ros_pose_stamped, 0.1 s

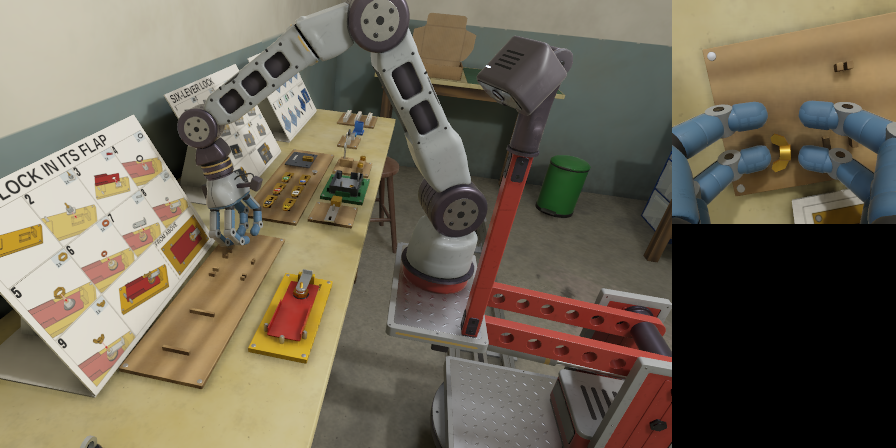R 745 171 22, -34 5 -94, 16 99 0, 20, tips 18 -18 131, 18 18 130, -18 18 130, -18 -18 131. Base. Camera 440 942 539, 12 -86 -49, -98 -19 8
pose: {position: {x: 0.7453, y: 0.1705, z: 0.0218}, orientation: {x: -0.078, y: -0.982, z: -0.013, w: 0.173}}
gripper: {position: 0.0204}
thumb: {thumb_x: 0.0184, thumb_y: -0.0183, thumb_z: 0.1308}
index: {index_x: 0.0184, index_y: 0.0181, index_z: 0.1304}
middle: {middle_x: -0.0184, middle_y: 0.0182, middle_z: 0.1303}
ring: {ring_x: -0.0184, ring_y: -0.0182, ring_z: 0.1311}
base: {forward: 0.0000, left: 0.0000, turn_left: 0.000}

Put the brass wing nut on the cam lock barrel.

pose: {position: {x: 0.7453, y: 0.1705, z: 0.0188}, orientation: {x: -0.078, y: -0.982, z: -0.013, w: 0.173}}
gripper: {position: 0.0203}
index: {index_x: 0.0184, index_y: 0.0181, index_z: 0.1303}
middle: {middle_x: -0.0184, middle_y: 0.0187, middle_z: 0.1303}
ring: {ring_x: -0.0184, ring_y: -0.0189, ring_z: 0.1303}
base: {forward: 0.0000, left: -0.0002, turn_left: 0.000}
